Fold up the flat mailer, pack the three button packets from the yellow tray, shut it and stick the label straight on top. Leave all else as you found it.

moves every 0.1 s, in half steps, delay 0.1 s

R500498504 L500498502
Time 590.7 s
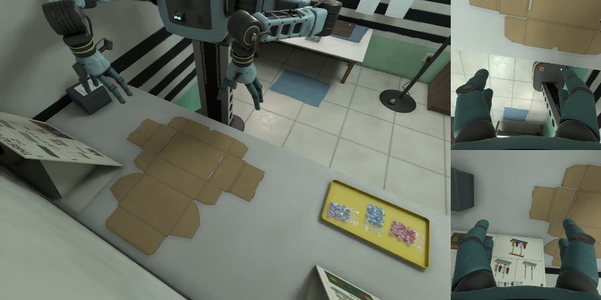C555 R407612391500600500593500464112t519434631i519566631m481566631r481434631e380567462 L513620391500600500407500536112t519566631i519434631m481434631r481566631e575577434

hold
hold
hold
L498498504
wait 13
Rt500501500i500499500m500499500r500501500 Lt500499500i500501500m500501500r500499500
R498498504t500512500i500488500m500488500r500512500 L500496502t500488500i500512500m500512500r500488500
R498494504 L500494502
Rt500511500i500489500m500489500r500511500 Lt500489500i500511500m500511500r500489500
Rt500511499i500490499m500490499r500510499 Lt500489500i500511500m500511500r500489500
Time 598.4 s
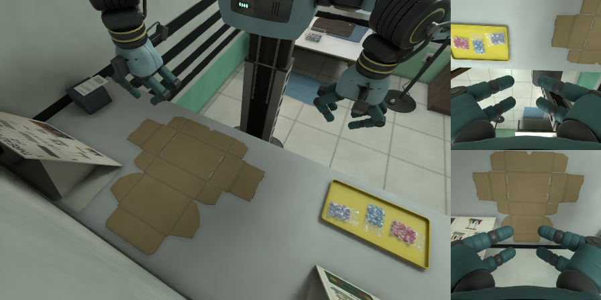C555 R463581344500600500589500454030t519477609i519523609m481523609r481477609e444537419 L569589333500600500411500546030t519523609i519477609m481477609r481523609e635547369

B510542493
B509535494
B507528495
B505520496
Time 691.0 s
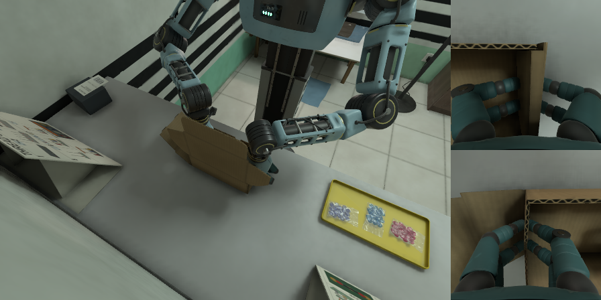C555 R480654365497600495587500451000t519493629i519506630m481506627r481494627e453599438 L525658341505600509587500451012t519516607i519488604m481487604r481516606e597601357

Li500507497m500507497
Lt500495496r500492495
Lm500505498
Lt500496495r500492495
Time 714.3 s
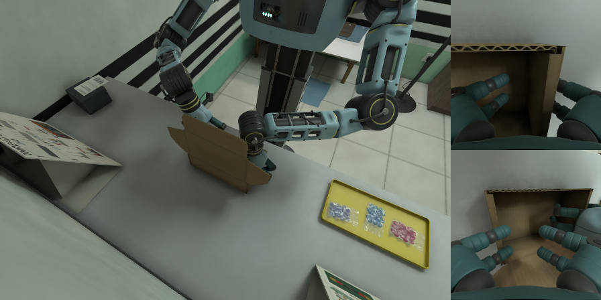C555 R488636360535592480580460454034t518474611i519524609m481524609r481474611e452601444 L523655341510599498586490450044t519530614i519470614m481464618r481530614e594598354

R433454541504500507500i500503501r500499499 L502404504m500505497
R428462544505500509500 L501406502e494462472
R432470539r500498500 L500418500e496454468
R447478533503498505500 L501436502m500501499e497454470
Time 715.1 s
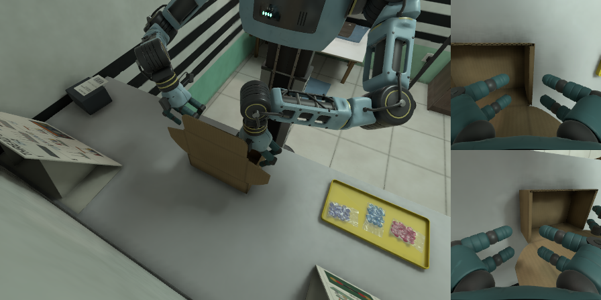C555 R472627370530594483582465454034t518475610i519525609m481525610r481475610e444595452 L523634342510599497586490450044t519530614i519470614m481470614r481530614e593589347

R501500502
hold
hold
hold
R502500504
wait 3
R504500503
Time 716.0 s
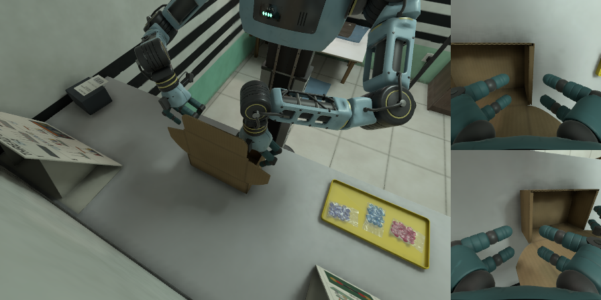C555 R472627370530594483582466454034t518475610i519525609m481525610r481475610e443595452 L523634342511599498586490450045t519531615i519470614m481470614r481530614e593589347

Lt500503504i500497504m500497504r500503504
Lt500513512i500487512m500487512r500514512
Lt500525515i500474516m500474516r500526516
Lt500528512i500469513m500469513r500531513
Lt500518506i500479507m500479507r500520507
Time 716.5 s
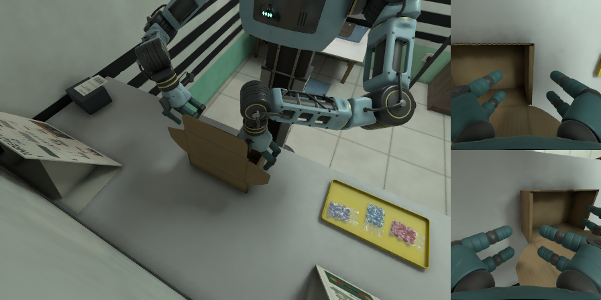C555 R472627370530594483582466454034t518475610i519525609m481525610r481475610e443595452 L523634342511599498586490450092t519555630i519447630m481447630r481553630e593589347

Lt500510501i500487501m500487501r500513501
Lt500505500
Lt500503499
hold
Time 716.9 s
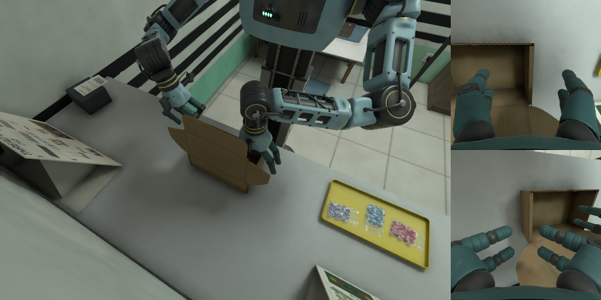C555 R472627370530594483582466453034t518475610i519525609m481525610r481475610e443595452 L523634342511599498586490450112t519566631i519434631m481434631r481566631e593589347

Rt500497505i500504506m500503505r500497505
Rt500486515i500515516m500515515r500485515
Rt500473520i500529521m500529520r500471521
Rt500465515i500534516m500534516r500466516
Rt501476507i500528507m500528507r500472507
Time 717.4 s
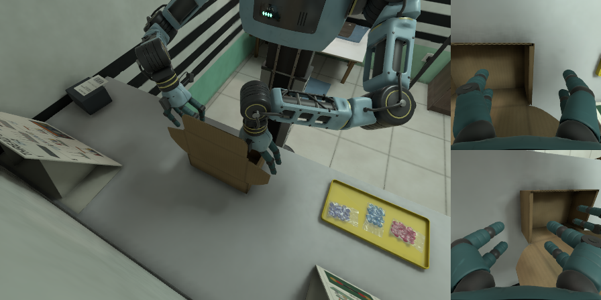C555 R472627370530594483582466453074t518454628i519545627m481544627r481456627e443595452 L523634342511599498586490450112t519566631i519434631m481434631r481566631e593589347

Rm500516502r500484502
Rt500495500r500493500
Ri500502500
R501498502t500502500i500495500m500496500r500504500 Lt500497500i500504500m500504500r500496500
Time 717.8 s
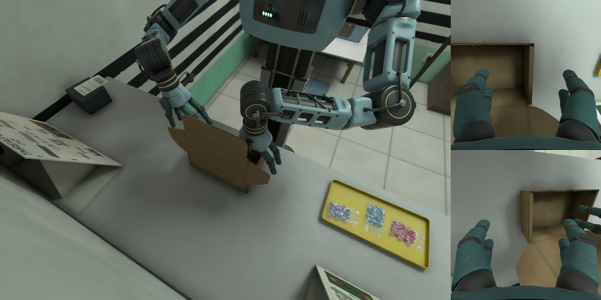C555 R472627370530594483582466453112t519435631i519566631m481566631r481434631e443595452 L523634342511599498586490450112t519566631i519434631m481434631r481566631e593589347

R488492511501500502500t500512500i500487500m500488500r500512500 L518496495501500502500t500488500i500512500m500512500r500487500e519490492
R471484522502500504500r500512500 L541492482500500504500t500488500i500512500m500512500e544478485
R449472539504500507500t500510500i500488500m500489500r500511500 L575484466502500508500t500488500i500511500m500511500r500488500e584472482
R429460554505500509500t500511500i500488500m500489500r500511500 L609478450501500511500t500489500i500511500m500511500r500488500e620468487
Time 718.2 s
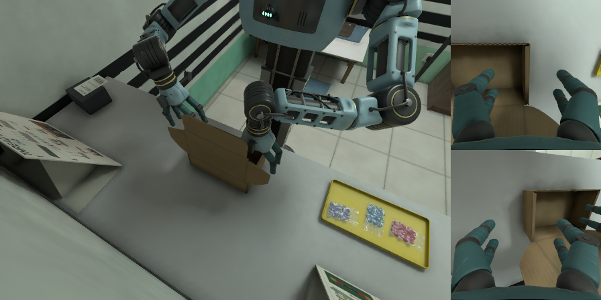C555 R470626372529594483582467453093t518445631i519555631m481556632r481445631e443594453 L526634340509600498586491450094t519554631i519445631m481445631r481555631e595588346

R420452557507504505500t500511500i500488500m500489500r500511500 L634478436502498512500t500488500i500511500m500511500r500488500
R422450554511510499500t500510500i500488500m500489500r500511500 L650482428502496512500t500489500i500511500m500511500r500488500
R439456535515518490500t500510500i500488500m500490500r500511500 L655496425503492510500t500489500i500511500m500511500r500488500
R460464515518524479500t500511500i500488500m500489500r500511500 L655510425502488508500t500488500i500511500m500511500r500488500
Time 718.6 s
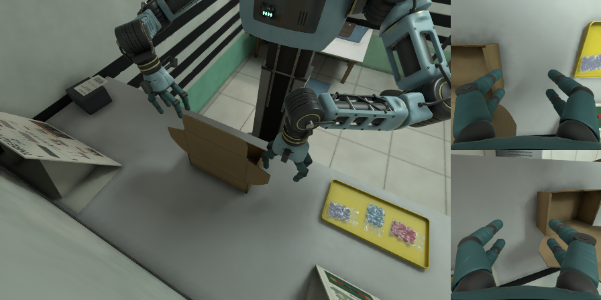C555 R458619380527595486581470450068t518458632i519541631m481544632r481457631e438588460 L545631331502600499587497451068t519541631i519457631m481457631r481542631e616583345

R481472494519530472500t500511500i500488500m500489500r500511500 L649528426500482504500t500489500i500511500m500511500r500488500
R493478483518532470500t500505500i500495500m500489500r500510500 L643540429501480502500t500495500i500510500m500510500r500495500
R502482478517534468500t500505500i500495500m500495500r500505500e501496468 L635550431500476500500t500497500i500505500m500505500r500495500
R505482477517534468500t500502499i500498499m500498499e496488472 L631554436500476500500m500502499
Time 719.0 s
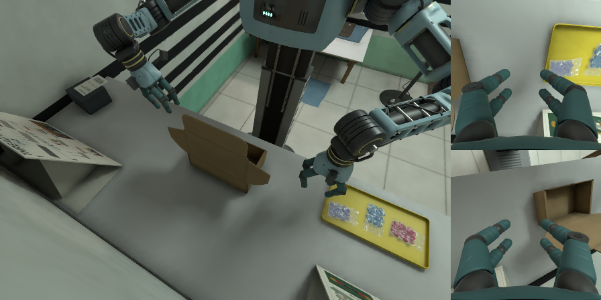C555 R454614379540591490565464433046t518469632i519530631m481531632r481469632e438587457 L570636318499600501592501460044t519530631i519469631m481469632r481531631e639576353

R507484476516534466500t500508498i500490498m500491498r500509498e496488475 L613550443499478498500t500493498i500507498m500507498r500491498
R507484476516534466500t500503499i500497499m500496499r500504499 L592540457499482498500t500499500i500502500m500502500r500499500
R505484477516534466500t500500501i500501500m500499500r500501499 L562528471i500501500
R505484477516534466500t500498501i500503501r500498501 L535514485
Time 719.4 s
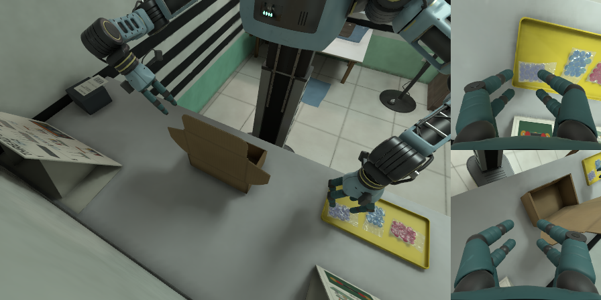C555 R456612375552585490548461421035t518474630i519525630m481526630r481474631e437585455 L584643310500600501595501469038t519526631i519473631m481473631r481526631e644573356

R507484476516534466500 Lr500501500
R507484476516534466500
R507484476516534466500 L501500502
R508484477516534466500
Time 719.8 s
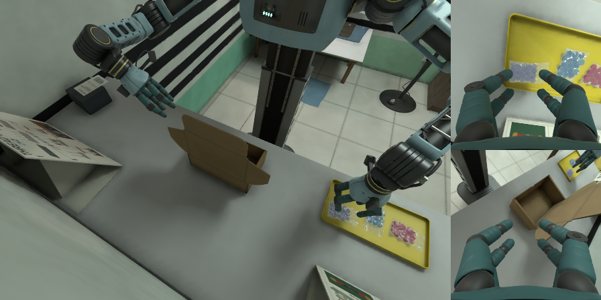C555 R457609371564575487526462411040t518472631i519528631m481528631r481472631e438587451 L587644309500600500596500471040t519528631i519472631m481472631r481528631e645573357

R508486477516534466500
R508486477516534466500
R508486477516534466500
R508484477516534466500
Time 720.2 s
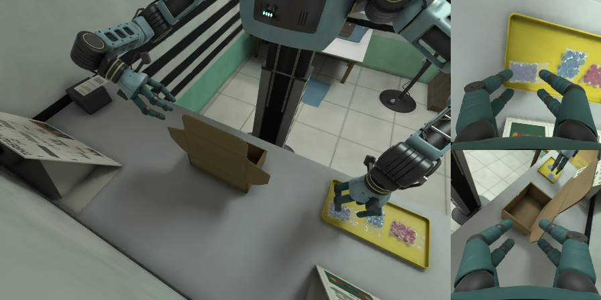C555 R458607367574564480503468405040t518472631i519528631m481528631r481472632e440588450 L587644309500600500596500471040t519528631i519472631m481472631r481528631e645573357

R508486477516534466500
R508484477516534466500
R508486477516532466500
R508484477516534466500
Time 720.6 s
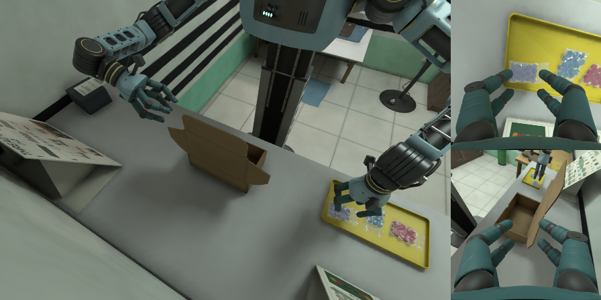C555 R460605363580553471481477405040t518472631i519528631m481528631r481472632e441590450 L587644309500600500596500471040t519528631i519472631m481472631r481528631e645573357

R508486477516534466500
R509484479516534466500e517524507
R508486482515532469500
R508486482512528473500
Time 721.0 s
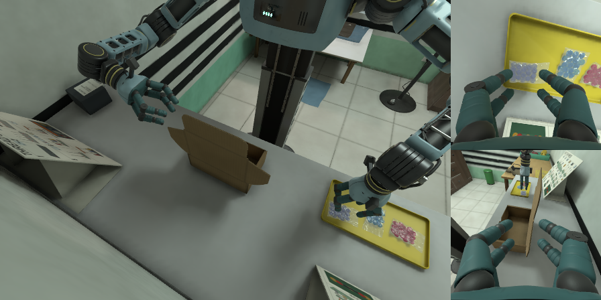C555 R461602359582541461461491408040t518472631i519528631m481528631r481472632e443593451 L587644309500600500596500471040t519528631i519472631m481472631r481528631e645573357

R507490487509520479500
hold
hold
hold
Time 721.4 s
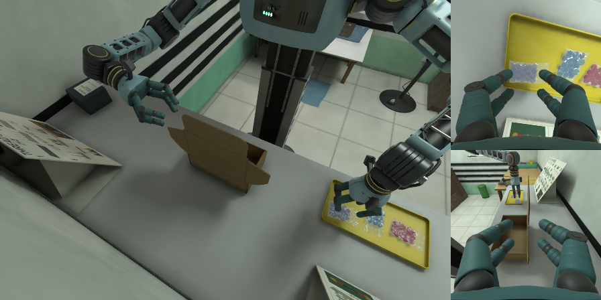C555 R462601357582535454451500413040t518472631i519528631m481528631r481472632e445596452 L587644309500600500596500471040t519528631i519472631m481472631r481528631e645573357

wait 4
R499498503
hold
hold
L501512502
L500528500
L500544500
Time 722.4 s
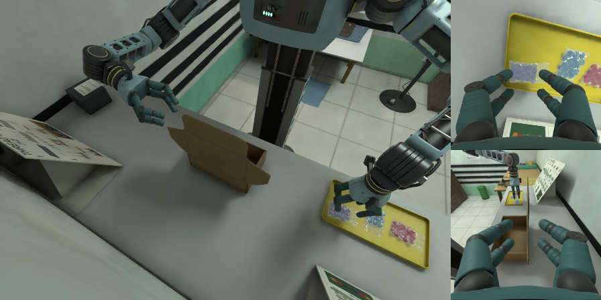C555 R462600356582534454451501413040t518472631i519528631m481528631r481472632e445596452 L587644309500600500596500471040t519528631i519472631m481472631r481528631e645573357

L500550500
L500552500
L498546501498500501500
L501534502
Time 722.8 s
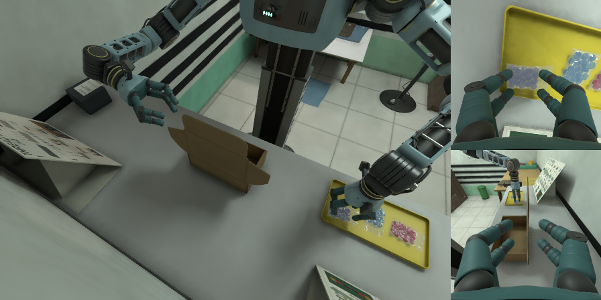C555 R462600356582534454451501413040t518472631i519528631m481528631r481472632e445596452 L587652308500600500596500471040t519528631i519472631m481472631r481528631e643576356

hold
L501508502
hold
R501500502
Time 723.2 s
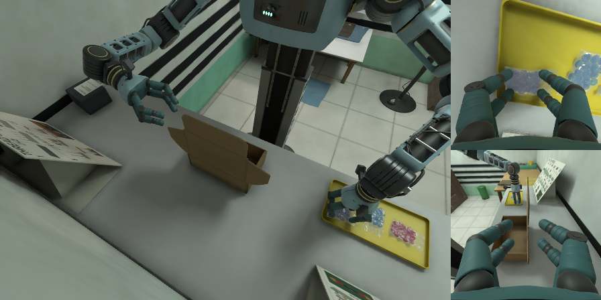C555 R462600357582534454451500413040t518472631i519528631m481528631r481472632e445596452 L587655308500600500596500471040t519528631i519472631m481472631r481528631e643577356

Lr500501500
Lt500498500i500501500m500501500r500499500
Lt500493501i500504501m500504501r500496501
Lt500487498i500510498m500510498r500490498
Lt500487498i500510498m500510498r500490498
Lt500486497i500510498m500510498r500490498
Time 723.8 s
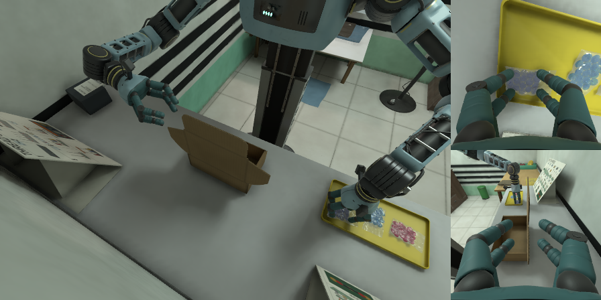C555 R462600357582534454451500413040t518472631i519528631m481528631r481472632e445596452 L587655308500600500596500471031t519522632i519475631m481475631r481525631e643577356

Lt500488497i500510497m500510497r500490497
Lt500488497i500510497m500510497r500490497
Lt500488497i500510497m500510497r500491497
Lt500489496i500509496m500509496r500491496
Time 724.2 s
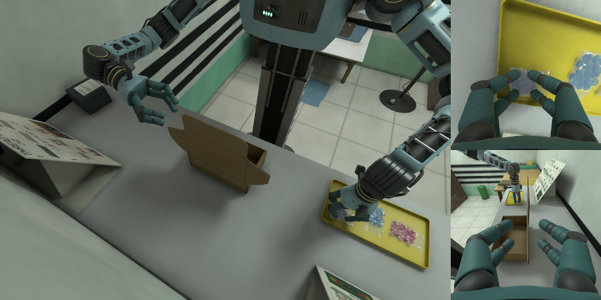C555 R462600357582534454451501413040t518472631i519528631m481528631r481472632e445596452 L587656308500600500596500471006t519507628i519485629m481483629r481514628e643577356

Lt500489496i500509496m500509496r500491496
Lt500491496i500509496m500509496r500491496
Lm500509496r500491496
Lm500509496r500491496
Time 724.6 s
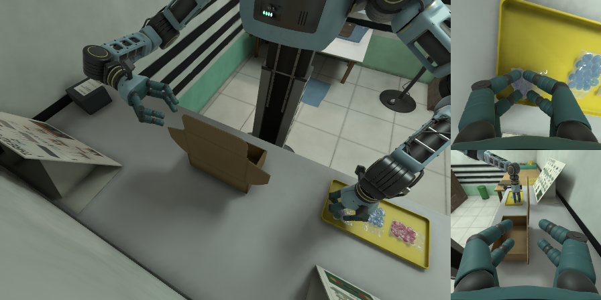C555 R462600357582534454451501413040t518472631i519528631m481528631r481472632e445596452 L587656308500600500596500471001t519503628i519485628m481488627r481508626e643577356

Lm500509496
Lr500491496
hold
L501494502i500509496
L501478502r500491495
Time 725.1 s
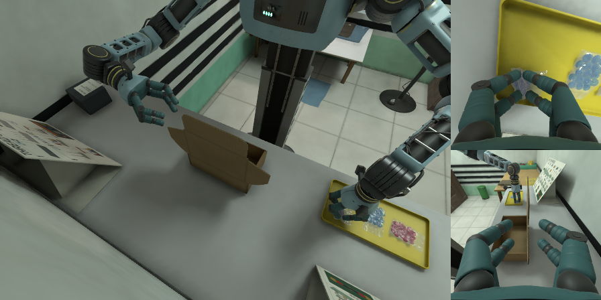C555 R462600357582534454451501413040t518472631i519528631m481528631r481472632e445596452 L587656308500600500596500471002t519503628i519485628m481488627r481507626e643577356

L501456502
L501430502
L499414503
L501414502
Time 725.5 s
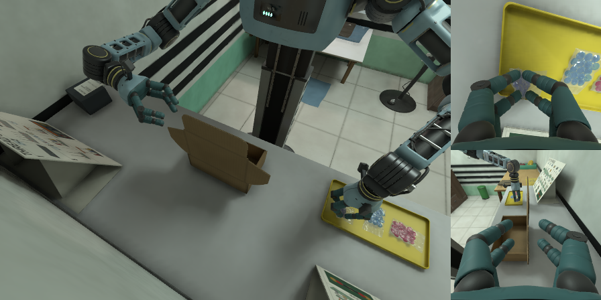C555 R462600357582534454451501413040t518472631i519528631m481528631r481472632e445596452 L587649308500600500596500471002t519502628i519484629m481488627r481507625e645574357

L499426503
L501450502
hold
hold
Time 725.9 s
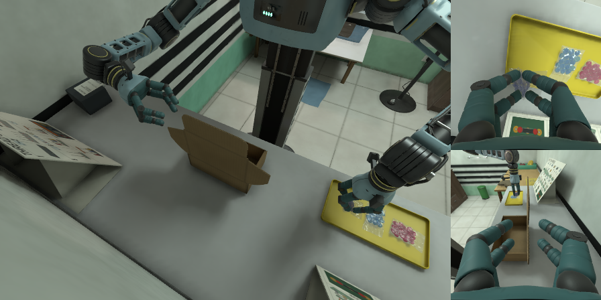C555 R462600357582534454451501413040t518472631i519528631m481528631r481472632e445596452 L587639308499600500596500471002t519502627i519484629m481488627r481507625e646571357

hold
hold
L482490512500504500500
L459482525500508500500
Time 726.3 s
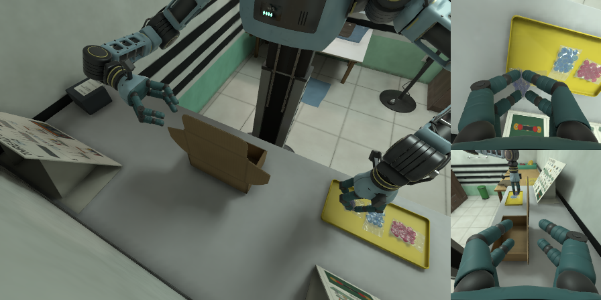C555 R462600357582534454451501413040t518472631i519528631m481528631r481472632e445596452 L587638308500600500596500471002t519502628i519484628m481488627r481507625e646571357

L424468544500514500500i500509497
L395456562500520500500
L371448572500524500500
L355446581500526500500
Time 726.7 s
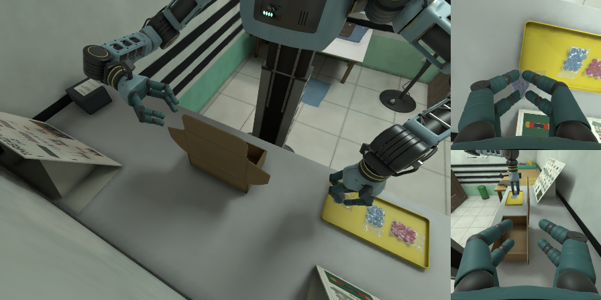C555 R462600357582534454451501413040t518472631i519528631m481528631r481472632e445596452 L578634313500600500594500465002t519502627i519484629m481488627r481507625e643573355

L348450585500522500500
L343458588500518500500
L341468589500514500500
L338478588
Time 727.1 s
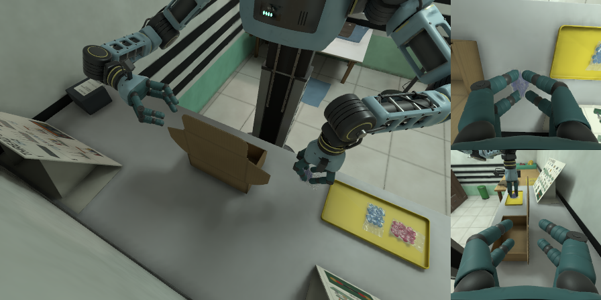C555 R462601357582534454451501413040t518472631i519528631m481528631r481472632e445596452 L556627325500600500589500454002t519502627i519484629m481488627r481507625e628579348

L337486589e347520478
L337492589e346500484
L337496589e342492495
L338500588
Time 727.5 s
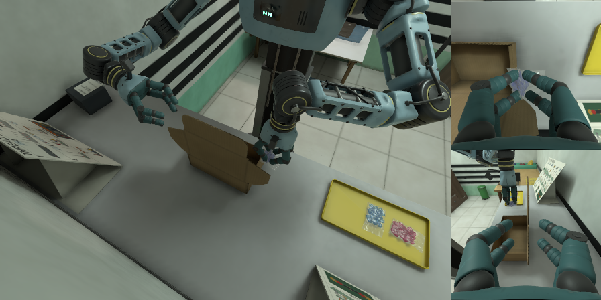C555 R461601357582534454451501413040t518472631i519528631m481528631r481472632e445596452 L530624338501600500587499451002t519502627i519484629m481488627r481507625e605583344

L342512586
L352530580
L384570563
L421606543m500509496
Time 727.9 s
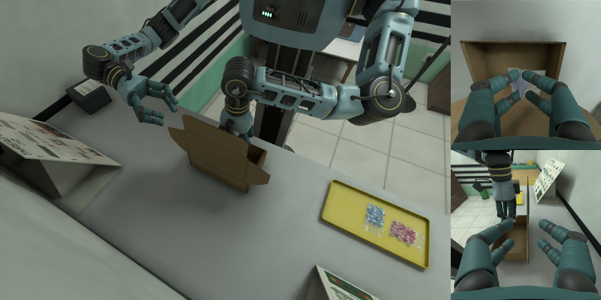C555 R461601357582534454451501413040t518472631i519528631m481528631r481472632e445596452 L503626353501600500587499451002t519502627i519484629m481488627r481507625e576583349

L460628522
L485632510
L499614503
L504590500
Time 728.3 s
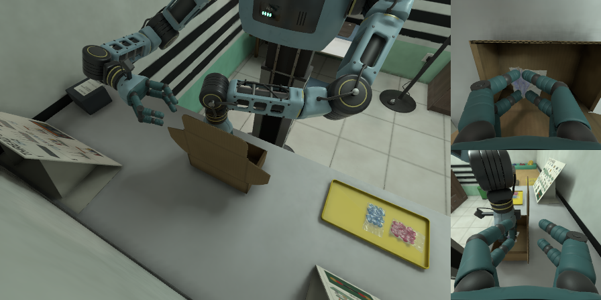C555 R461601357582534454451501413040t518472631i519528631m481528631r481472632e445596452 L495642357501600500587499451002t518502627i519484629m481488627r481507626e571587354

L504558500
hold
hold
hold
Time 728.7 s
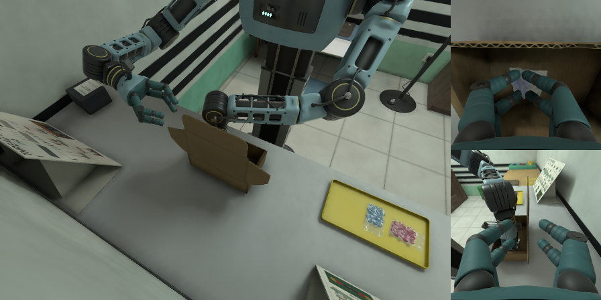C555 R461601357582534454451501413040t518472631i519528631m481528631r481472632e445596452 L495653357500600500587500451002t518502627i519484629m481488627r481507626e571591357

hold
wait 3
R504498500 L504498500
hold
hold
